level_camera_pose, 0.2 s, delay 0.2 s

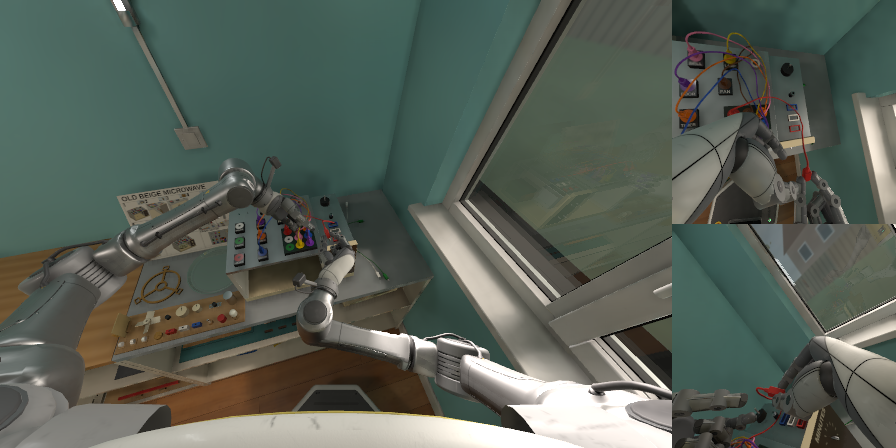R -20 511 394, -34 23 91, 91 -17 38, 0, tips 17 39 134, 17 63 135, 7 48 68, -11 47 60. L -73 493 422, 79 46 -41, 12 -76 -64, 22, tips 14 -24 134, 16 -77 135, 7 -47 80, -11 -44 71. Base. Head 0 49. Camera 1635, 0 75 66, 100 0 0
R495628348466523591591483538000t500500500i500500500m500500500r500500500 L482623355579546459512424436022t500500500i500500500m500500500r500500500 B500500500 E500500

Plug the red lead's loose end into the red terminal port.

Rt500507498i501492498m500500499 L483624355578547459512424436018t500497500i500504500 E499500
